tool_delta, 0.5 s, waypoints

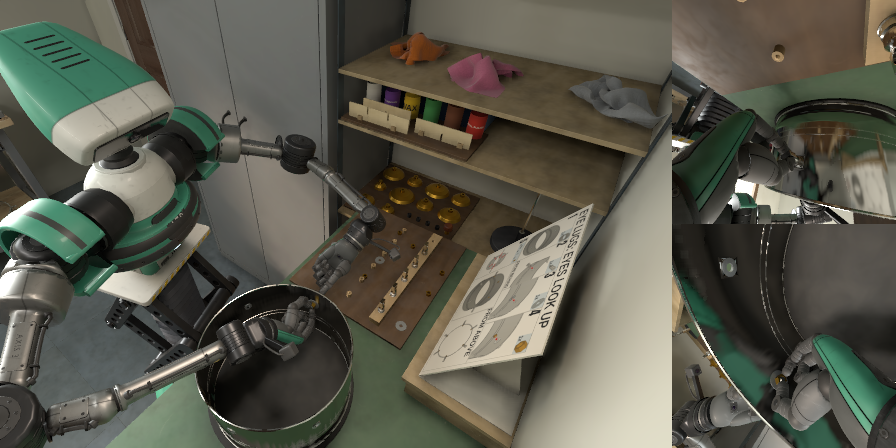R -56 721 503, 46 1 89, 25 96 -14, 2, tips 18 34 106, 18 58 108, 7 44 70, -10 40 62, -21 39 56. L -33 719 540, -47 0 -88, 46 -85 -25, 0, tips 17 -39 124, 17 -54 125, 7 -45 62, -10 -43 56, -22 -42 51. Base. Camera 833, 0 68 73, 100 0 0

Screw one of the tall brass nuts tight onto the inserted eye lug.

R500498501500499560498t501507497i501492496m500500495r500500496l500500497 L501501501499501598500t501488496i502511496m500501501r500501500l500500500 B500500500
